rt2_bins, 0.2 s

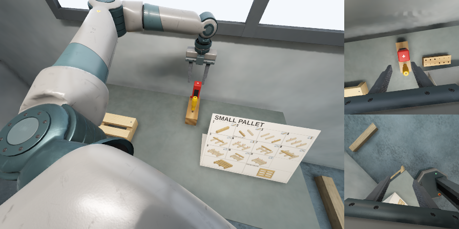R 418 -543 341, 0 1 -100, -91 40 0, 73. L 637 281 265, 0 0 -100, 41 -91 0, 62. Base. Head 37 54. Camera 114 42 730, 47 36 -81, 61 -80 0

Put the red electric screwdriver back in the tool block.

0 128 128 128 128 128 128 110 93 128 133 128 128 128 132 128 128 128 128 128
